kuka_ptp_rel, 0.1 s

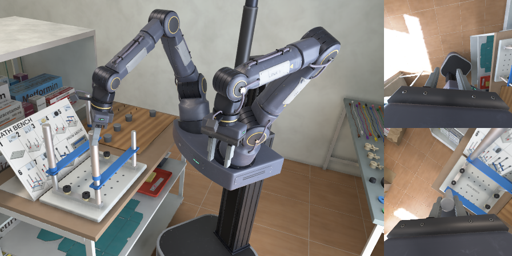R joints -40 43 -22 85 -14 51 40, 543 -46 1048, 23 -5 -97, -18 -98 0, 28. L joints -15 -12 -22 113 -25 77 25, 296 339 1138, 0 0 -100, 43 -90 0, 42. Torso joints 576. Base. Camera 765 898 1618, -48 -74 -47, -86 51 8

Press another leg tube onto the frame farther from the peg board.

R: PTP_REL {A1 0.29, A2 0.65, A3 -0.01, A4 0.54, A5 -0.01, A6 -1.24, A7 0.13}
R: GRIP(0.3)
